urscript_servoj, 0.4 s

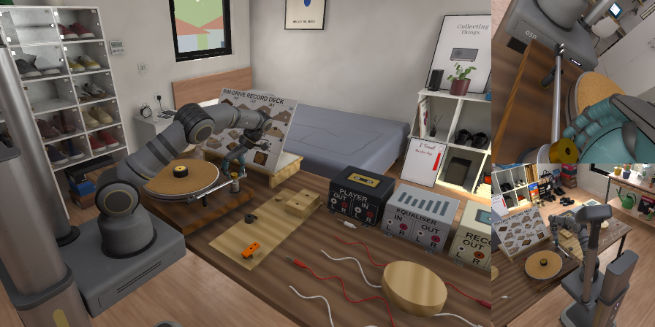R joints 26 50 33 66 -3 100 -142, 472 -15 905, 0 0 -100, -83 56 0, 29, tips 13 19 104, 18 60 105, 3 60 105. Torso joints 500. Base. Camera -203 -683 1417, 66 60 -44, 66 -75 -2
servoj([0.4567, 0.8761, 0.5748, 1.1564, -0.0548, 1.7456, -2.4780])
rq_move(165)
set_thumb([0.013, 0.019, 0.104])
set_index([0.018, 0.060, 0.105])
set_middle([0.003, 0.060, 0.105])
set_torso([0.500])
set_base([0.000, 0.000, 0.0000])

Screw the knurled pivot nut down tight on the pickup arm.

servoj([0.4661, 0.8699, 0.5724, 1.1633, -0.0391, 1.7347, -2.4569])
rq_move(203)
set_thumb([0.012, 0.023, 0.104])
set_index([0.018, 0.054, 0.105])
set_middle([0.003, 0.052, 0.105])
set_base([0.000, 0.000, 0.0001])
